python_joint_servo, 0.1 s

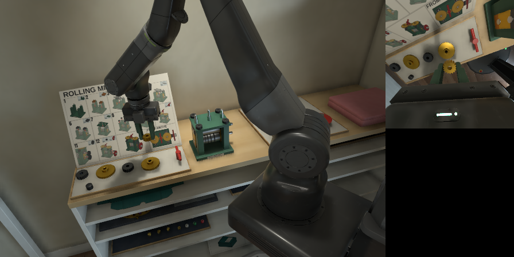R joints -21 39 91 0 49 69, 530 111 149, 1 1 -100, -75 -66 -1, 29. Torso joints 478. Camera -110 457 629, 63 -55 -55, -70 -71 -9
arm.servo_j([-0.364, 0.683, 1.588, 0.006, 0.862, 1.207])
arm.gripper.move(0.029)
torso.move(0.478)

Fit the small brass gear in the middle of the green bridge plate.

arm.servo_j([-0.266, 0.594, 1.670, -0.004, 0.872, 1.037])
arm.gripper.move(0.000)
